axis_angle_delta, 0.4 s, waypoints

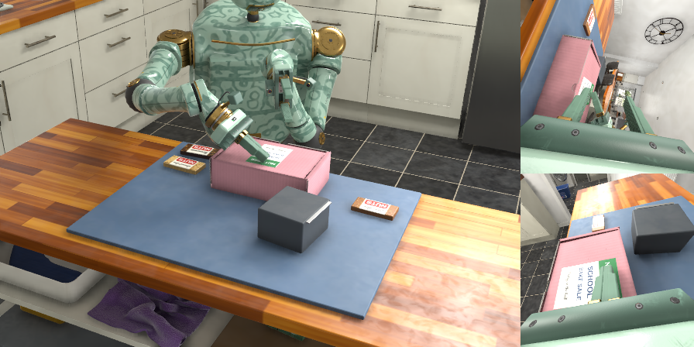R 747 -35 105, 40 72 -57, 88 -47 1, 0. L 597 45 167, 98 1 -19, 19 -5 98, 60. Base. Camera 2083 -199 774, -88 10 -47, 11 99 1

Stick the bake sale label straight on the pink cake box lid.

right position: -2.5 -2.6 4.1; rotation: -0.53 0.84 -0.03 0.5; gripper: 2.9
left position: 0.0 0.0 0.0
base: 0.0 0.0 0.0
